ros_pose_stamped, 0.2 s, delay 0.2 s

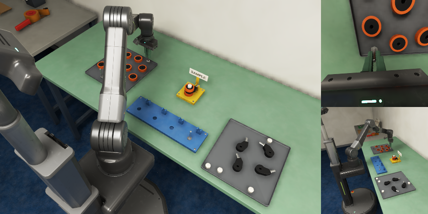R 663 273 67, 0 0 -100, 2 100 0, 7. Base. Camera -233 -420 982, 52 35 -78, 57 -82 1
pose: {position: {x: 0.6629, y: 0.2729, z: 0.0670}, orientation: {x: 0.009, y: 1.000, z: 0.000, w: 0.000}}
gripper: {position: 0.0067}
base: {forward: 0.0000, left: 0.0000, turn_left: 0.000}

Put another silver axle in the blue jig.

pose: {position: {x: 0.6158, y: 0.2173, z: 0.0967}, orientation: {x: 0.009, y: 1.000, z: -0.001, w: 0.000}}
gripper: {position: 0.0000}
base: {forward: 0.0000, left: 0.0002, turn_left: 0.000}
